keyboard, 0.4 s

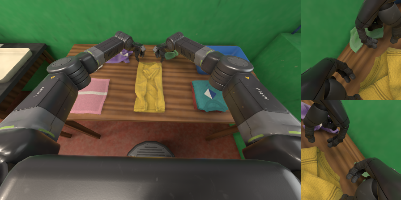R 67 499 627, 0 100 10, -42 -9 90, 33, tips 15 23 125, 24 71 125, 6 70 125, -10 40 66, -21 39 59. L -74 498 634, 1 99 10, -45 9 -89, 33, tips 15 -23 124, 23 -70 125, 6 -71 125, -10 -40 66, -22 -40 60. Base. Camera 565, 0 87 50, 100 0 0

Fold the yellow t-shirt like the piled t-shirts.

R> a5 f24 s3 k5 L> d5 f24 s1 k5
